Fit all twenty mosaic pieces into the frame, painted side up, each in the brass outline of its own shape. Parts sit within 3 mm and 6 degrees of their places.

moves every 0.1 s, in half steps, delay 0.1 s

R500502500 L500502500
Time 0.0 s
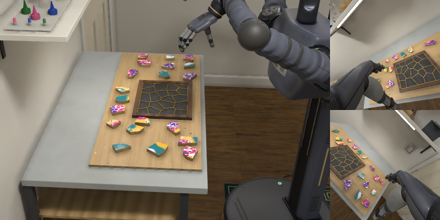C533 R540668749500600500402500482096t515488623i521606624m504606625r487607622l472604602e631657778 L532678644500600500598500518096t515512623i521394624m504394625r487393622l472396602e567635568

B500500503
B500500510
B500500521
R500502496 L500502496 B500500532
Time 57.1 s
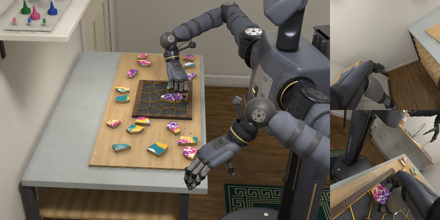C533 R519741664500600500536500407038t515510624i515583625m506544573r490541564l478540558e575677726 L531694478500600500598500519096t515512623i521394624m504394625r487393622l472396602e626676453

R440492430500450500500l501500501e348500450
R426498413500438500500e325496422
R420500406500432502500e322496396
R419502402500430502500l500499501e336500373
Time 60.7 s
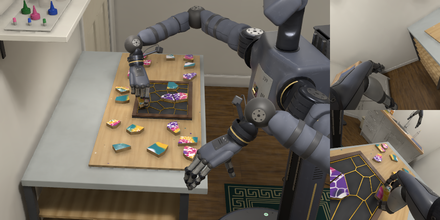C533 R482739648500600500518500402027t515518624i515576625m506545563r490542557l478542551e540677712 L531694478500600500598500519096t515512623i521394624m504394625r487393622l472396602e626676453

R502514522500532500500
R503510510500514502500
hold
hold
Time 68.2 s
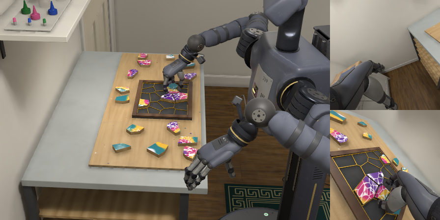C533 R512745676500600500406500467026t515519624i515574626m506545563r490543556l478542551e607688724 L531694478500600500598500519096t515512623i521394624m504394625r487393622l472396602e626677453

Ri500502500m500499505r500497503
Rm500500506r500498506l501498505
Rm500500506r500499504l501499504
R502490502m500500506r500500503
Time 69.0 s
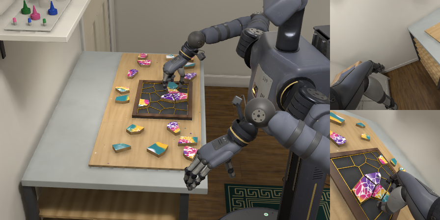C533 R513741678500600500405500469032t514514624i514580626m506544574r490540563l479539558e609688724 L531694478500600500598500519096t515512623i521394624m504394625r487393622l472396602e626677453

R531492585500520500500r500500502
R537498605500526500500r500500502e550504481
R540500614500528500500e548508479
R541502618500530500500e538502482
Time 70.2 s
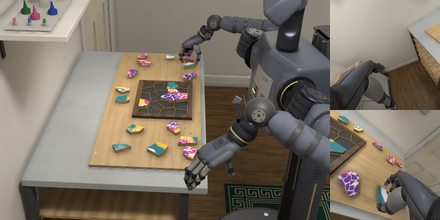C533 R533742739499600499402500521034t514513624i514581626m506544574r490540566l479539559e635692710 L531694478500600500598500519096t515512623i521394624m504394625r487393622l472396602e626677453

R505504506502502500500
hold
hold
R502508500
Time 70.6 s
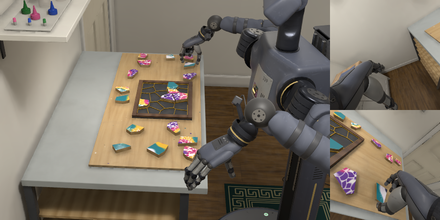C533 R534743741500600500402500522034t514513624i514581626m506544574r490540566l479539559e635692710 L531694478500600500598500519096t515512623i521394624m504394625r487393622l472396602e626677453

R500516500t501504500i501496500
R500518500t501505500i501495500e479506512
R500514500i500495500e483508510
R502508500t500504500i500495500
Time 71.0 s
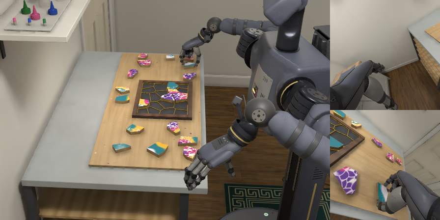C533 R533746740500600500402500522029t515516624i515577626m506544574r490540566l479539559e635693710 L531694478500600500598500519096t515512623i521394624m504394625r487393622l472396602e626677453

Rt500499500i500495500
R504502502t500503499
R504500502t501508499i501492499m500500498r500500498l500501498
R502488502t501513498i501490498m500500497r500500497l501500497
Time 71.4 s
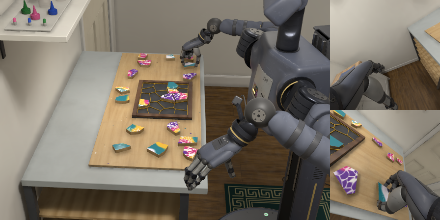C533 R533746740500600500402500522027t515516624i515574626m506544574r490540566l479539559e635694710 L531694478500600500598500519096t515512623i521394624m504394625r487393622l472396602e626677453

R500472498m500500497l501500497
R491466489t500513498i501488497m500500497r500500497l501501497
R479468476500498500500m500500497r500500497l501500498
R459478456500496498500i501488498m500500497l500500498e455490531
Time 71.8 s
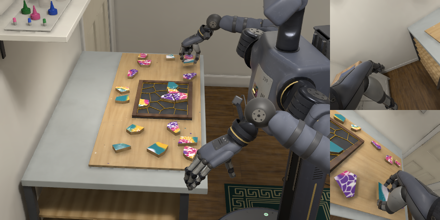C533 R532740739500600500402500522026t515518624i515574625m507544570r490540562l479540555e635692711 L531694478500600500598500519096t515512623i521394624m504394625r487393622l472396602e626677453

R439488438500494500500t501513498m500500497r500500497l500500498e438490539
R426496423498492500500e422490544
R419500414498492500500m500500497r500501497l500501498e410492546
R416500412500492500500e396490545
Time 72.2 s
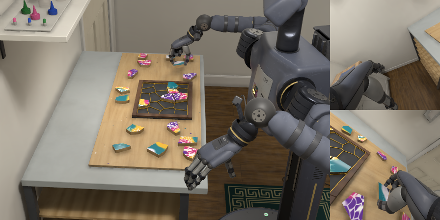C533 R518738725500600500401500517026t515518624i515574625m507544566r490540559l479540553e626690716 L531694478500600500598500519096t515512623i521394624m504394625r487393622l472396602e626677453

R416500412500492500500e386484542
R416502412500492500500m500501498r500501499l500501499e377482537
R418504412500492502500e370480528
R425508419500494502500
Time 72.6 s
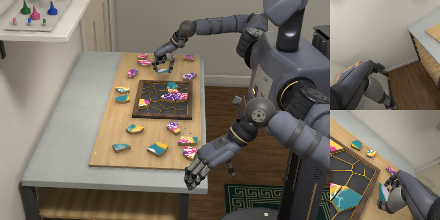C533 R499738706501600500401501511026t515518624i515574625m507544564r490541557l478541552e607688724 L531694478500600500598500519096t515512623i521394624m504394625r487393622l472396602e626677453

R437510432500494502500r499501499l500501499
R457512452
R475512472498498500500
R491508489
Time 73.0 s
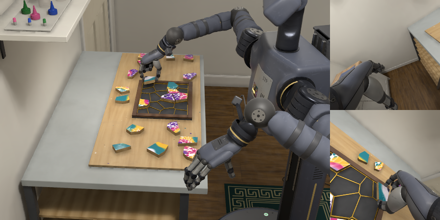C533 R487740693500600500400500508026t515518624i515574625m507545563r490542556l478542551e588684727 L531694478500600500598500519096t515512623i521394624m504394625r487393622l472396602e626677453

hold
hold
hold
hold
R502506500
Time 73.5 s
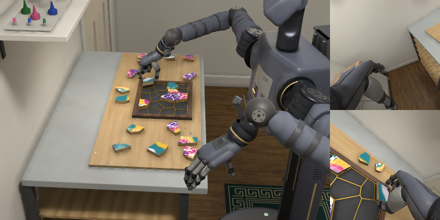C533 R486741692500600500400500508026t515518624i515574625m507545563r490542556l478542551e585683727 L531694478500600500598500519096t515512623i521394624m504394625r487393622l472396602e626677453

R500510498
R500514498
R500514500t501509499i501491499r500501500
R502510502t500503500i500497500
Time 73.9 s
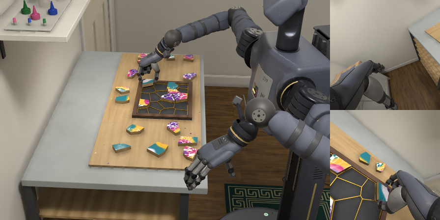C533 R485743692500600500400500507026t515518624i515574625m507545563r490542556l478542551e584683727 L531694478500600500598500519096t515512623i521394624m504394625r487393622l472396602e626677453

R504506502t500499500i500501500r500499500
R504504500t500498500i500502500r500499500
Rt500497500i500503500
Rt500497500i500503500
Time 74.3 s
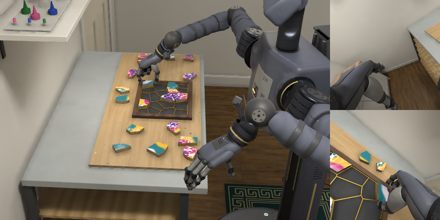C533 R485744692500600500400500508029t515516624i514575626m507545563r490542556l478542551e584683727 L531694478500600500598500519096t515512623i521394624m504394625r487393622l472396602e626677453

Rt500498500i500503500
Rt500500499
Rt500501500i500503500
R502502502
R502494502
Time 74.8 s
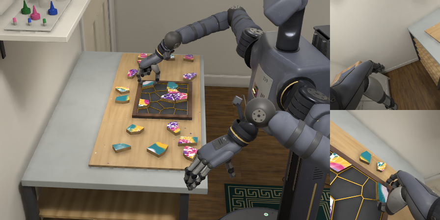C533 R485744692500600500400500507032t515515624i515578625m507545563r490542556l478542551e584683727 L531694478500600500598500519096t515512623i521394624m504394625r487393622l472396602e626677453

R502486504500502500500t500501500i500499500m500499511r500499510l501497509
R500480516t501505500i501494500m500499510r500499509l501497508
R498480536500502500500t501510499i501489499m500500505r500500504l501499504
R495486567500504500500t500501500i501500500m500500503r500500502l500500502
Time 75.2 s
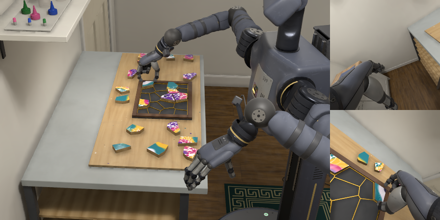C533 R485741694500600500400500508027t515517624i515576625m507543572r490540564l479539558e585683727 L531694478500600500598500519096t515512623i521394624m504394625r487393622l472396602e626677453

R492492595500508500500t500497500i500504500r500500502l500500502e500504500
R488498616500510500500r500500502l500500502e496504500
R487500626500510502500r500500501l500500501e484498500
R488502632502510500500e476492501
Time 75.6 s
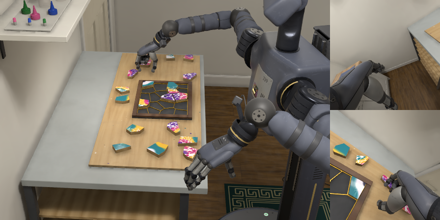C533 R483739715500600499401500514028t515517624i515577625m507543574r490541566l478539559e588684727 L531694478500600500598500519096t515512623i521394624m504394625r487393622l472396602e626677453

R486500632502510500500e466488500
R486502630500510500500e452488499
R487506628500510502500e441484498
R490512618502508502500e437484495
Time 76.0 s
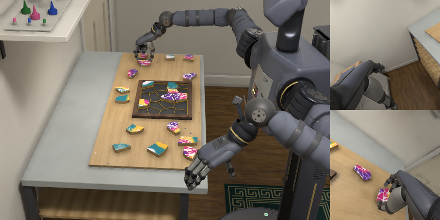C533 R479739743500600499402501521029t515516624i515577625m507543574r490540566l478539560e585683727 L531694478500600500598500519096t515512623i521394624m504394625r487393622l472396602e626677453

R491514602502508502500e431482493
R494514573502506500500
R497516545502504500500
R500510520
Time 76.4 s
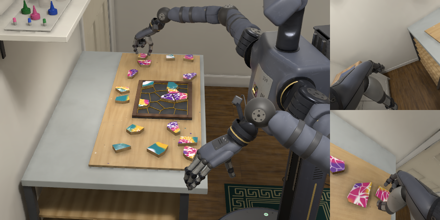C533 R477742763500600499403500526029t515516624i515577625m507543574r490540566l478539560e576681726 L531694478500600500598500519096t515512623i521394624m504394625r487393622l472396602e626677453

hold
hold
hold
hold
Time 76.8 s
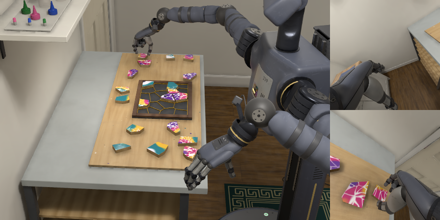C533 R477743764500600500404500526029t515516624i515577625m507543574r490540566l478539560e574680726 L531694478500600500598500519096t515512623i521394624m504394625r487393622l472396602e626677453

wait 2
R506502495
hold
R504500498
hold
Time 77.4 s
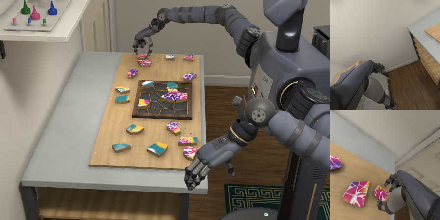C533 R477743764500600500404500526029t515516624i515577625m507543574r490540566l478539560e574680726 L531694478500600500598500519096t515512623i521394624m504394625r487393622l472396602e626677453

hold
R502506498
R502512498t500504500i500496500
R502514498t500505500i500490500
R502512498i500495500
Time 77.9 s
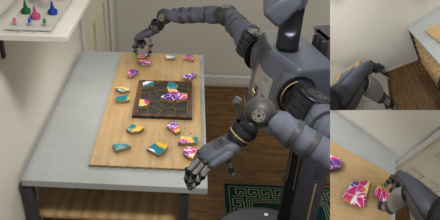C533 R477745764500600500404500526028t515517624i515577625m507543574r490540566l478539560e573680726 L531694478500600500598500519096t515512623i521394624m504394625r487393622l472396602e626677453

Rt500504500i500495500
R506502499t500501500i500498500
Rt500504500i500494499m500500499r500500499l501500499
R504500500t500509499i501490498m500500497r500500497l501500497
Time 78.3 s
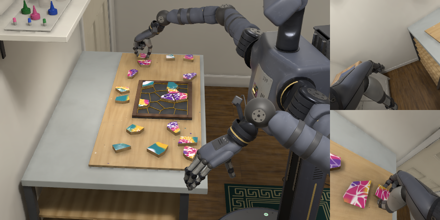C533 R477746764500600500404500526021t515521624i515571626m507543574r490540566l478539560e573680726 L531694478500600500598500519096t515512623i521394624m504394625r487393622l472396602e626677453

R504486500t500511498i501488497
R504472496500498500500t500512498i501488498m500500497r500500497l501500497
R508466481500494500500t501512498m500500497r500500497l501500498
R514468462500486500500m500500497l501500498
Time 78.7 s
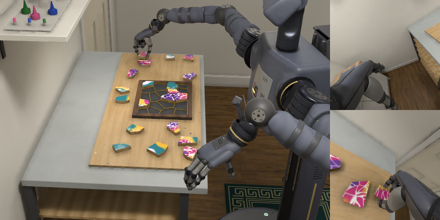C533 R477743764500600500403500526020t515521624i515569625m507543571r490540563l479539557e574680726 L531694478500600500598500519096t515512623i521394624m504394625r487393622l472396602e626677453

R525476435500474500500i502488497m500500497r500500497l500500498
R536486408500464500500
R542494387500456500500m500500497r500501497l500500498e540518502
R547498374498452500500e536518500
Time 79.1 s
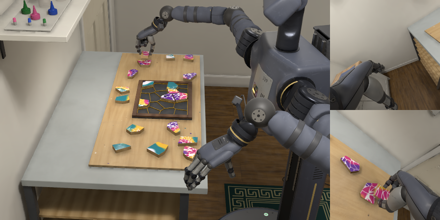C533 R481738751500600501400500509020t515521624i515569626m507543567r490540560l479539554e584683727 L531694478500600500598500519096t515512623i521394624m504394625r487393622l472396602e626677453

R547500370498450500500m500500497r500501498l500501498e530514499
R549502370498448498500e520510498
R546502368498448498500e512504499
R546502368498448500500m500501499r500501499l500501499e502500500
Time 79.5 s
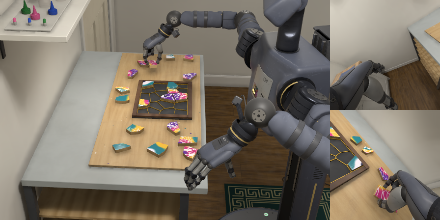C533 R491737724500600501404500473020t515521624i515569625m507543564r490541557l479540552e595688726 L531694478500600500598500519096t515512623i521394624m504394625r487393622l472396602e626677453

R549504370498448500500e494498501
R549502370498448498500e480496502
R548502368498448498500m500501499r499501499l500501500e468494503
R546502368496448498500e460488506
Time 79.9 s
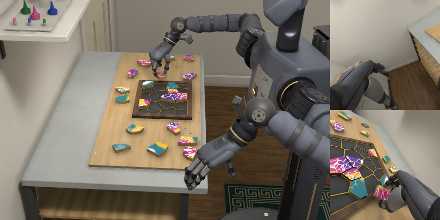C533 R500737696499600501421500439020t515521624i515569625m507544563r490542556l478541551e599689725 L531694478500600500598500519096t515512623i521394624m504394625r487393622l472396602e626677453

R546502368498448498500e447482508
R547502370498448498500e430474507
R547504370498450500500e418472505
R547506372498450500500
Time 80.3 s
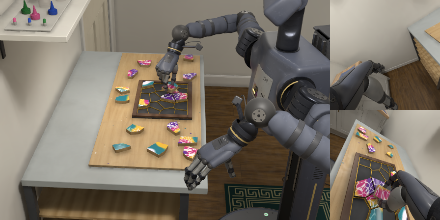C533 R509737669500600501449501414021t515521624i515569625m507545562r490543556l478542551e593687726 L531694478500600500598500519096t515512623i521394624m504394625r487393622l472396602e626677453

R544508385498454498500
R538512399498460498500
R527514429498472500500
R520512458498484500500
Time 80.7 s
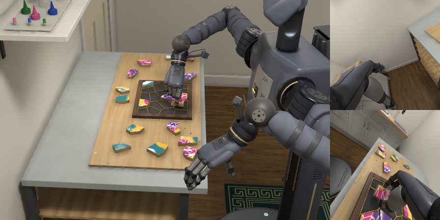C533 R517739644500600501480501402021t515521624i515569625m507545562r490543556l478542551e576681726 L531694478500600500598500519096t515512623i521394624m504394625r487393622l472396602e626677453

R510508481498494500500
hold
hold
hold
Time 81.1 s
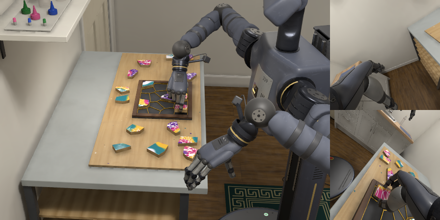C533 R520741638500600500488500401021t515521624i515569625m507545562r490543556l478542551e570679725 L531694478500600500598500519096t515512623i521394624m504394625r487393622l472396602e626677453

hold
hold
R502500504
hold
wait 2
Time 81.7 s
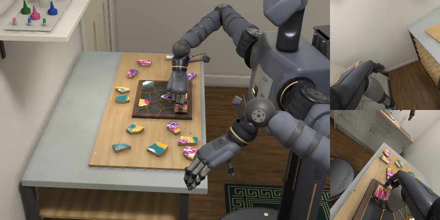C533 R519740638500600500487500401021t515521624i515569625m507545562r490543556l478542551e570679725 L531694478500600500598500519096t515512623i521394624m504394625r487393622l472396602e626677453

R502508500
R502512498502500500500
R502514498
R502514498t501510498i501492498
R504512500t500503500i500497500
